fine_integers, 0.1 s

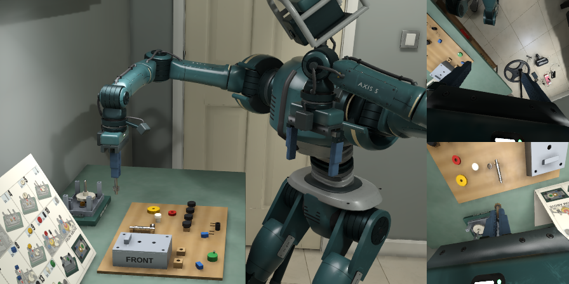R 520 -251 172, 1 0 -100, 66 75 0, 6. L 308 248 314, 0 0 -100, 0 100 0, 110. Base. Camera 1094 943 671, -58 -76 -30, -80 59 3
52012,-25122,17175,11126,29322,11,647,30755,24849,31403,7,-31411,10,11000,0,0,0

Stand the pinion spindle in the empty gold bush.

53534,-30294,17151,10992,29358,-63,0,30762,24858,31413,7,-31412,5,11000,-8,-17,2
